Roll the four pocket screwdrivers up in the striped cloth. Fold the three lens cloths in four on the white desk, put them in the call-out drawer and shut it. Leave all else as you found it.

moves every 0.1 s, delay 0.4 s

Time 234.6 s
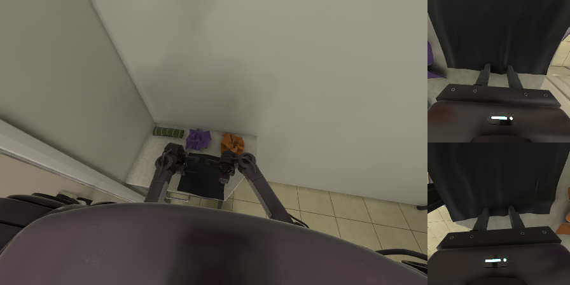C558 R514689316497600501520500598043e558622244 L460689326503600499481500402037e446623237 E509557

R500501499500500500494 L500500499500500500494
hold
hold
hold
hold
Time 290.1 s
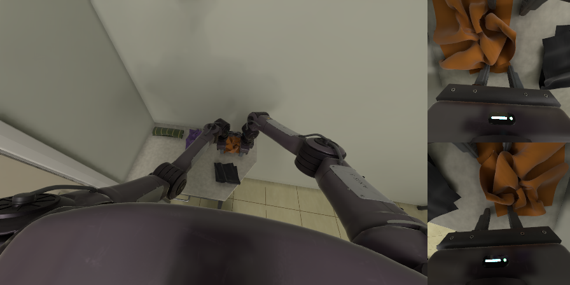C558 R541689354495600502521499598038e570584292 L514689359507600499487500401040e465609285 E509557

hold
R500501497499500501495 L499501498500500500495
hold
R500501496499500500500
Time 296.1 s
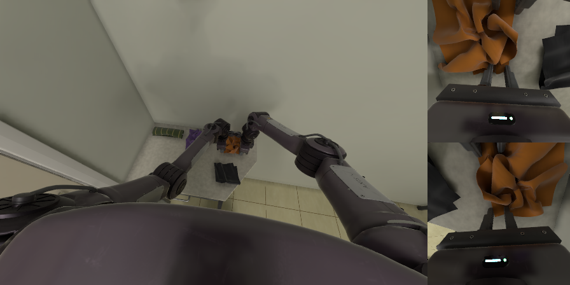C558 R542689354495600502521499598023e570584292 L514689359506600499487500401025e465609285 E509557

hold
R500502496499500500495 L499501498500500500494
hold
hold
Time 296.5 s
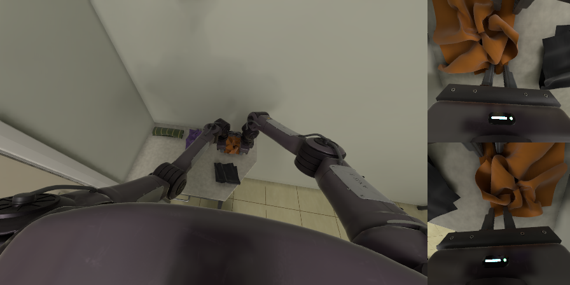C558 R541689354495600502521499598019e570584292 L514689359506600499487500401020e465609285 E509557

hold
R500502496500500501496 L499501498499500500495
hold
R500502496499500500497
hold
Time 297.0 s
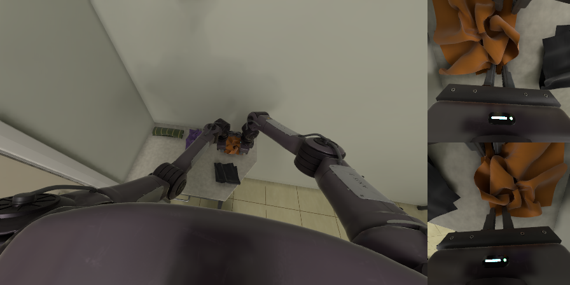C558 R541689354495600502521499598014e570584292 L514689359506600500487500401014e465609285 E509557

L499501498500500500496
L499501498500500500504
hold
hold
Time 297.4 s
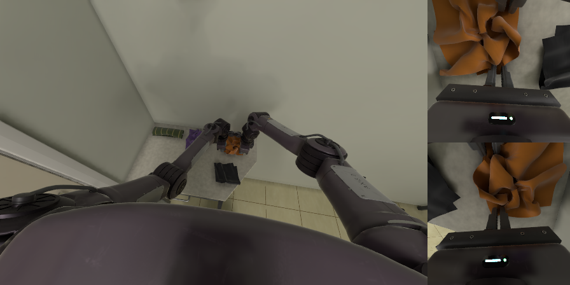C558 R541689354495600502521499598005e570584292 L514689359506600499487500401011e465608285 E509557

R500502496499500500495 L499501498500500500490
hold
hold
hold
hold
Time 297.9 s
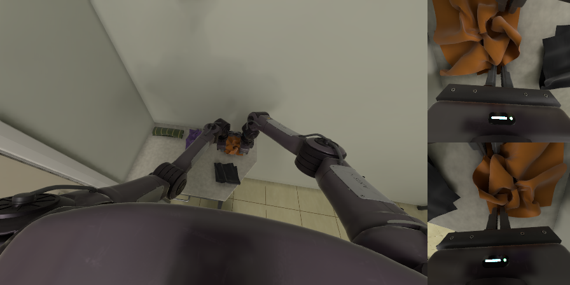C558 R541689354495600502521499598005e570584292 L514689359506600499487500401010e465609285 E509557

hold
hold
hold
hold
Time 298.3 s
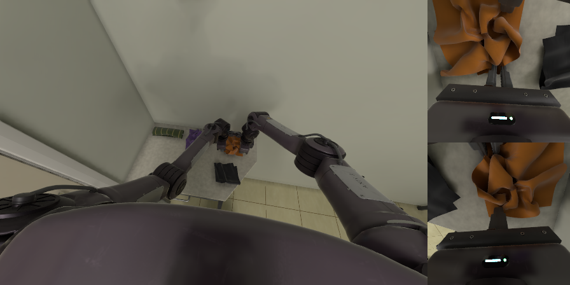C558 R541689354495600502521499598000e570584292 L514689359506600500487500401009e465609285 E509557

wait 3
R500499496
R500497496
R500494498
R500493499500500500513
R500493498
R500494498500500500527
R500494499
R500495499500500500533
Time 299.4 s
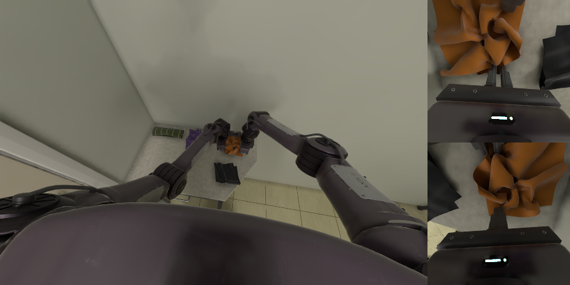C558 R541688354495600501521500598000e571584292 L514689359506600499487500401009e465609285 E509557

R500495499
R500495499
R500496499
hold
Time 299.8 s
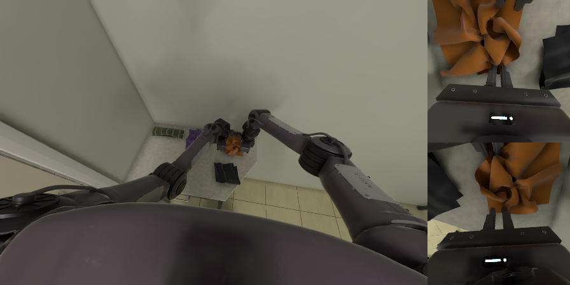C558 R542685354495600501521500598022e573583292 L514689359506600500487500401009e465609285 E509557

hold
hold
hold
hold
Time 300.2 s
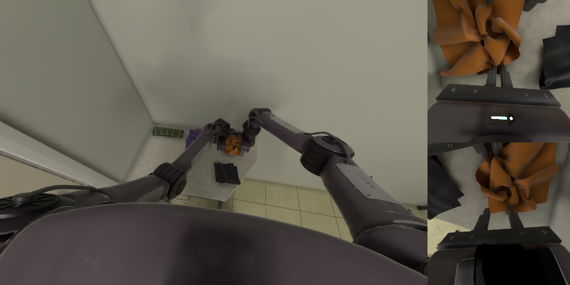C558 R542684354495600501521500598040e573583292 L514689359506600500487500401009e465609285 E509557

R500499498
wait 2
R500502496502500500492
R500504494504500499484e510501496
R500506494505500499500
R499505495505500499500
R499505496
R500504498
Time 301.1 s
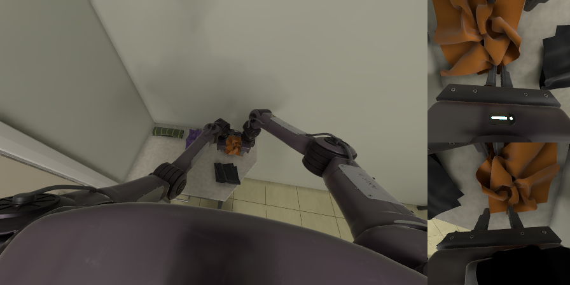C558 R542685353495600503521498598040e575583292 L514689359506600499487500401009e465609285 E509557

R500503499
R499502499
R499502499
R500502499500500500509
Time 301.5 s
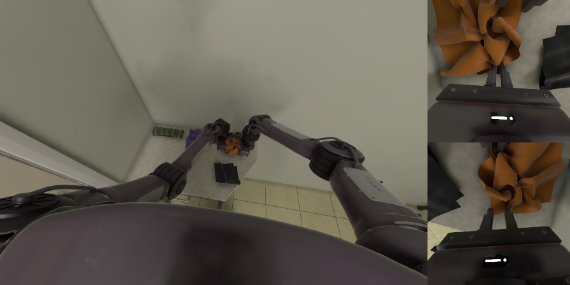C558 R542687352497600508521493597024e579584289 L514689359506600500487500401009e465609285 E509557

hold
hold
hold
R500500499500500500510
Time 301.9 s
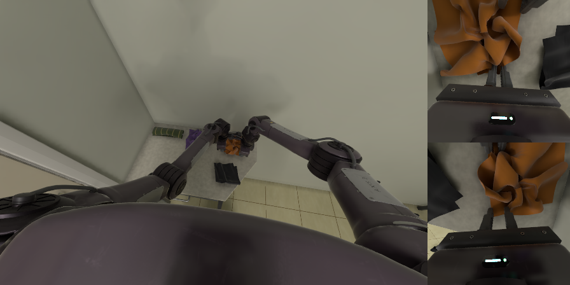C558 R542689352497600508521493597024e578585289 L514689359506600500487500401009e465609285 E509557

R500500501
R500500502499500501500
R500500504498500501500
R500500504
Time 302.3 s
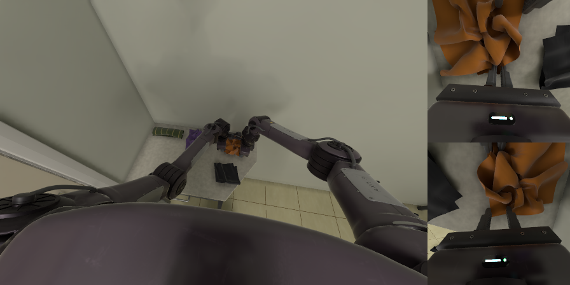C558 R542689352497600508521493597039e578585289 L514689359506600500487500401009e465609285 E509557

R500500502
R500500500500500500500
R500501500497500500500
R500501499495500501500
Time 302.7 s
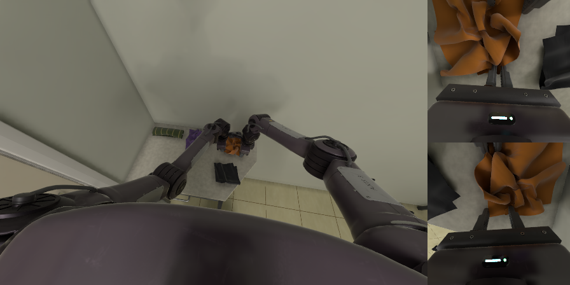C558 R542689354496600506521495598043e576585291 L514689359506600500487500401009e465609285 E509557

hold
hold
hold
hold
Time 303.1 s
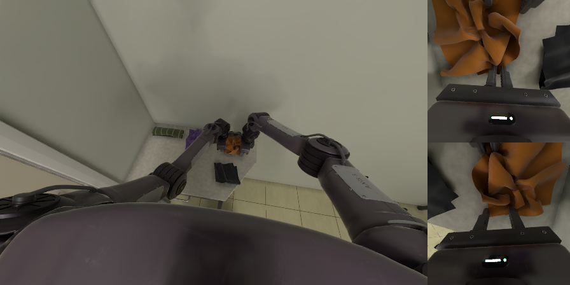C558 R542689355495600503521498598043e572584292 L514689359506600500487500401009e465609285 E509557

R500501498500500500494
hold
hold
hold
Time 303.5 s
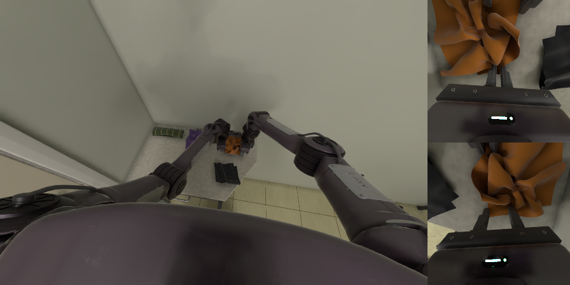C558 R542689355495600502521500598043e569584293 L514689359506600500487500401009e465609285 E509557

hold
hold
R500500497500500500495
hold
hold
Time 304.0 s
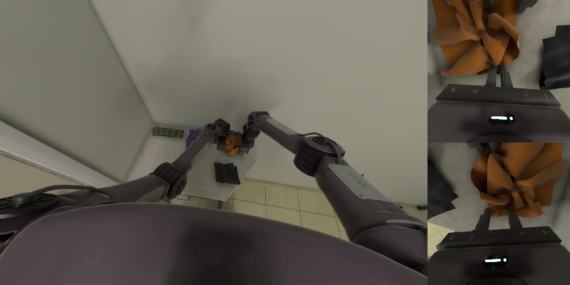C558 R542689355494600502521499598037e569584293 L514689359506600500487500401009e465609285 E509557

hold
R500501497499500500495
hold
hold
